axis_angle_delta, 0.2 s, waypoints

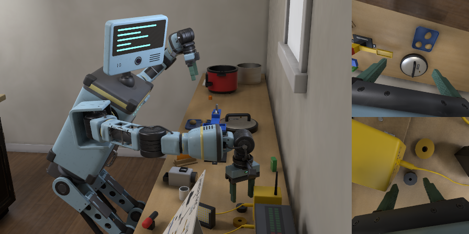R 657 -440 59, 0 0 -100, -83 -56 0, 60. L 403 318 309, 21 -1 -98, -1 100 -1, 110. Base. Camera 650 -1683 792, -16 93 -33, 99 16 -3

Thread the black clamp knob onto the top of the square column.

right position: 0.0 0.0 -0.7; rotation: 0.00 0.00 1.00 0.5
left position: 0.0 0.0 0.0
base: 0.0 0.0 0.0
